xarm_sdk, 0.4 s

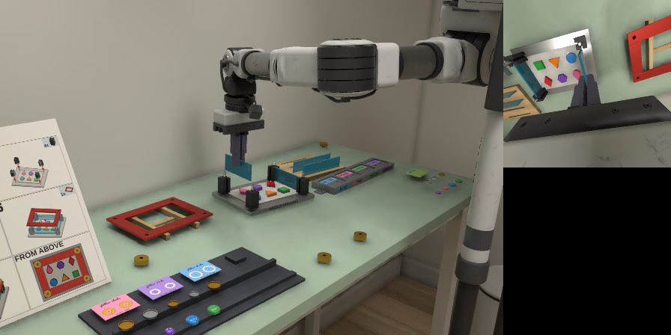R 644 243 110, 0 0 -100, 17 99 0, 3. Base. Camera -189 1127 499, 63 -71 -32, -74 -67 3
arm.set_servo_cartesian([643.7, 243.2, 110.0, 179.9, 0.1, 170.5])
arm.set_gripper_position(23)
base.move(0.0, 0.0, 0.0)

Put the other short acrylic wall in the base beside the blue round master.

arm.set_servo_cartesian([643.8, 243.2, 106.1, 179.8, 0.2, 170.2])
arm.set_gripper_position(0)
base.move(-0.1, 0.3, 0.0)
